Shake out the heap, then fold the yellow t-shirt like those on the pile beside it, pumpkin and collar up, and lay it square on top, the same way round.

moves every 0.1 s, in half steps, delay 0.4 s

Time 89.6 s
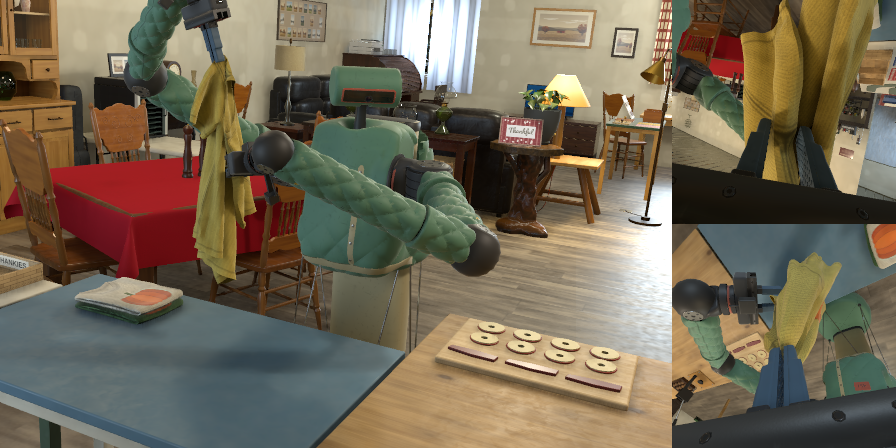C515 R436516655529596496431524568002e372531754 L447578654455537581413500452006e585608636

hold
hold
hold
hold
hold
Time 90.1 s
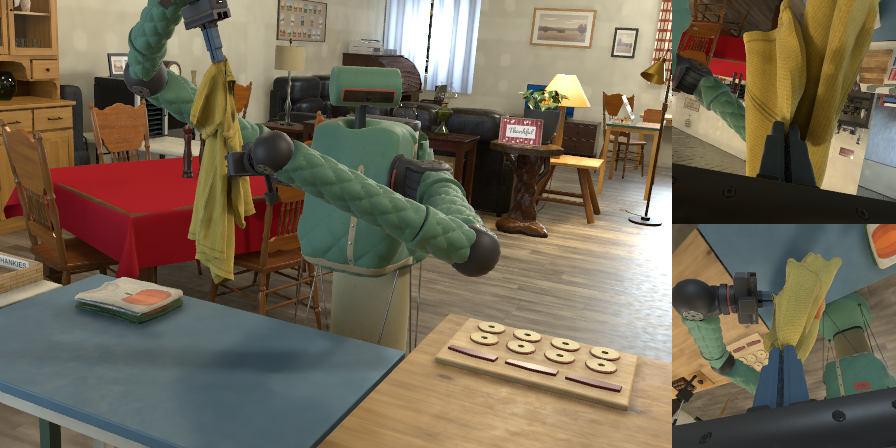C515 R436516655529596496431524568002e372531754 L447578654455537581413500451003e585608636

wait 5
R496500502499504502500 L505496496497498498500
R493502500501508503500 L512494489493496496500
R487506498504514505500 L523490477488492492500
R482510495506520506500e509488501 L531488465484490487500
R478514493507524507500e511474512 L535484458481488485500
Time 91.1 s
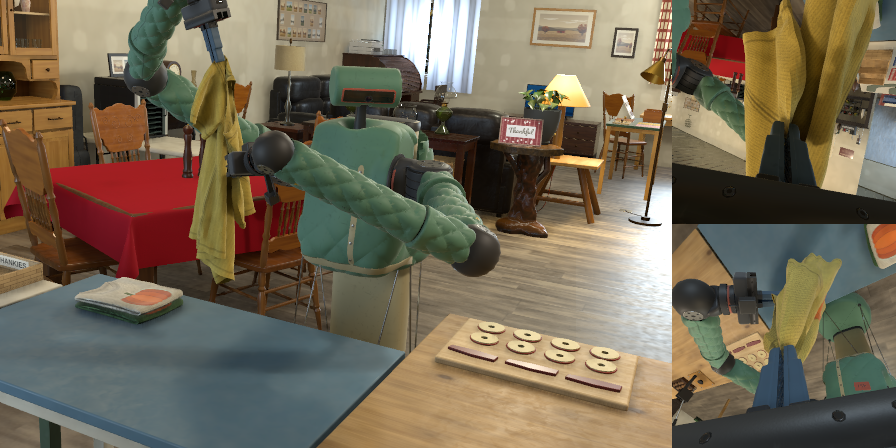C515 R436516655529596496431524568002e372531754 L448578654455537581413500451003e585607636

R477512494507524507500e511480509 L537484460479488484500
R477514494507526507500 L537484460478488483500
R477518492506526509500 L533484457478486483500e512452503
R478518490506526509500 L528482458479486484500e509452504
R478518490507526507500 L528482461479488484500e507456504
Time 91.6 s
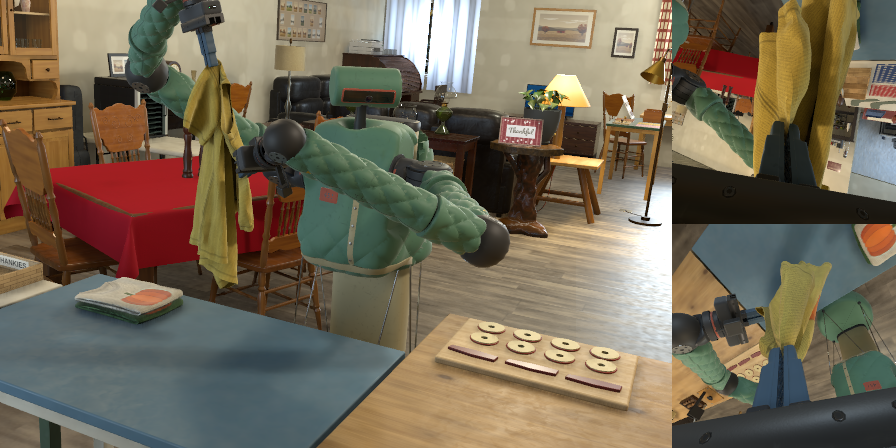C515 R432520653524597496441518579002e373526758 L454576645453551572417502445003e592598637

R479518491507526507500 L527480463479488484500e502460504
R481520492506526509500 L526482465479486484500e498460503
R484518494506526509500 L522480467479486484500e495460504
R484520492507526507500 L519480467478486483500e492460504
R486520488506526506500 L516478469479488484500e489460505
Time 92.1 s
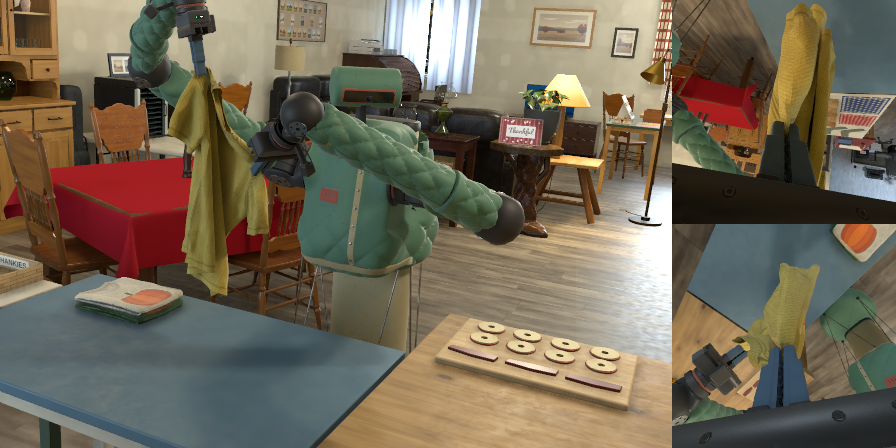C515 R426525650516599497460509591002e374525758 L462572634455569556424502435003e597585638

R487522487504526508500 L514478471479486484500e485460504
R490522486500526507500 L512478472479486484500
R490522486494526506500 L513476473479486484500
R490524486492526504500 L513474473479486484500
R489524488492526504500e499506490 L512474474479486484500
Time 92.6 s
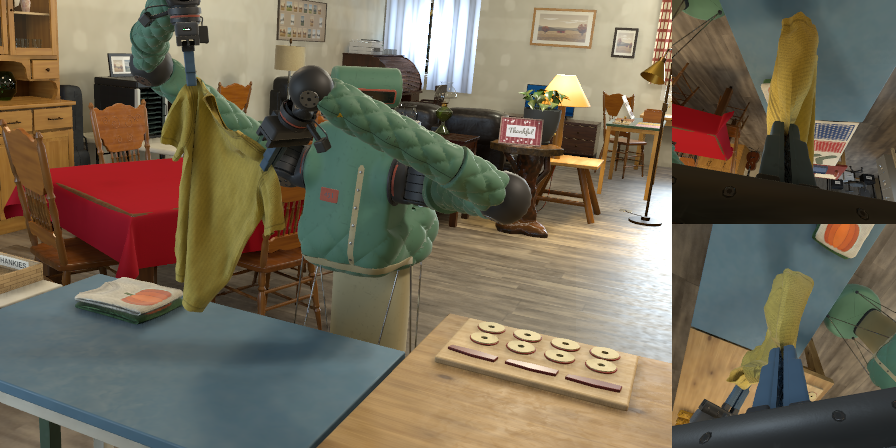C515 R422531647509600500482501598002e375524757 L468568625460584537432500427003e599574640

R490526486492526504500e502506489 L511474473479486484500
R489526483492528504500e502506489 L512474474479486484500
R489528483492528504500 L509474475479486484500
R489526483492526504500 L509472475479484484500
R490528486492526504500 L508470477479486484500
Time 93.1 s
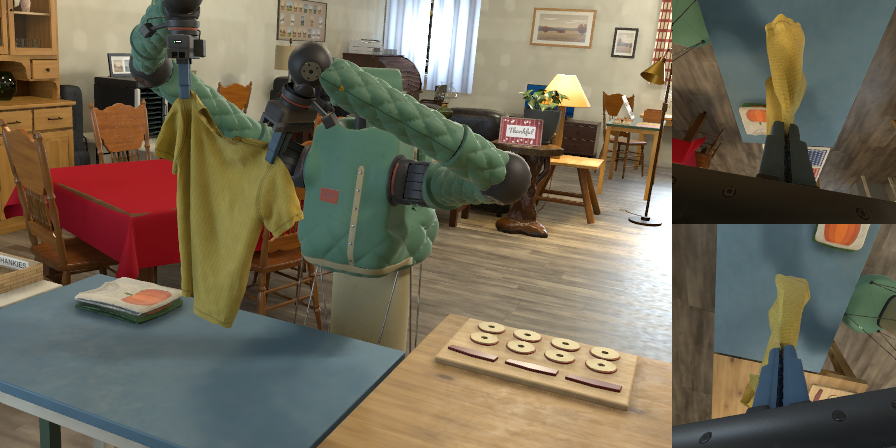C515 R420538642504600495505505600002e375523758 L471562617469594517441495419002e597563642

R490528486492526504500 L507470478482486483500
R490528486492526504500 L503468481482486483500e464460510
R492526487492524504500 L501474484483486486500e471454514
R494520491495518504500 L501476491485490490500e478458514
R498510496496512502500 L501484496490494493500e481468511
